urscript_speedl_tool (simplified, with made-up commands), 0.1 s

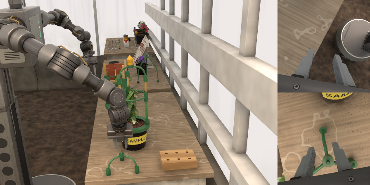R -109 698 1233, -3 94 35, 100 0 8, 36. L -354 584 2051, 17 87 -47, -94 0 -33, 40. Base. Camera 805, -1 34 94, 100 4 0

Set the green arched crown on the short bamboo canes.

right: speedl(in_tool([-0.027, 0.002, 0.070, 0.00, 0.00, 0.00]), a=5)
right: rq_move(172)
left: speedl(in_tool([0.000, 0.000, 0.000, 0.00, 0.00, 0.00]), a=5)
left: rq_move(163)
set_base([0.000, 0.000, 0.00])
